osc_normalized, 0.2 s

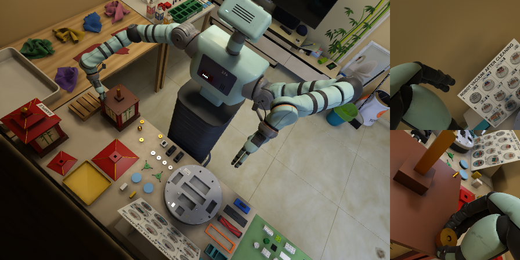R 348 -485 193, -1 -1 -100, 37 93 -1, 17, tips 12 24 104, 20 55 105, 6 53 105. L 365 291 641, 1 0 -100, -100 -1 -1, 81, tips 13 10 103, 18 -89 104, 3 -90 105. Base. Camera 816 234 1320, -51 -15 -85, -59 77 22

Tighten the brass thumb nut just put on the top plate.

[-0.001, -0.001, 0.000, -0.003, 0.001, -0.673, 0.95, 0.000, 0.007, 0.000, 0.000, 0.000, 0.000, -0.002, -0.008, -0.003, -0.005, 0.000, 0.000, 0.000, 0.000, 0.000, -1.00, 0.000, 0.000, 0.000, 0.000, 0.000, 0.000, 0.000, 0.000, 0.000, 0.000, 0.000, 0.000]
